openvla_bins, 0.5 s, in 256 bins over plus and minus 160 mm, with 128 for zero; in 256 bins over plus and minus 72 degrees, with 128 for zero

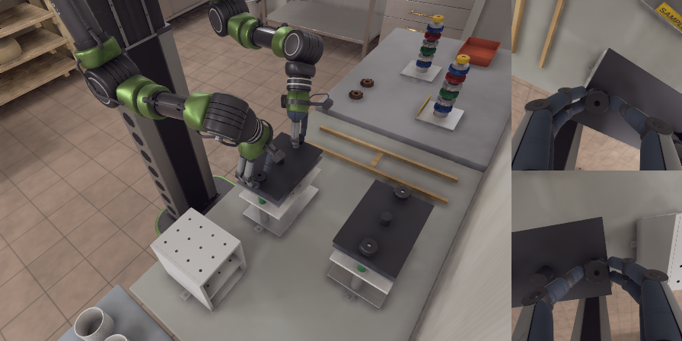R 9 11 797, 8 68 73, -67 57 -47, 34, tips 0 -27 145, 12 24 146, -12 24 146. L 116 -91 881, 9 67 74, -25 73 -63, 33, tips 0 26 144, 12 -23 146, -12 -24 146. Base. Camera 800, -9 -68 -73

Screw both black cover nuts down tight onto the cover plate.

128 128 128 129 128 128 22 128 140 124 128 117 125 128 118 125 128 128 128 128 127 128 23 128 109 121 128 143 123 128 143 123 128 128 128
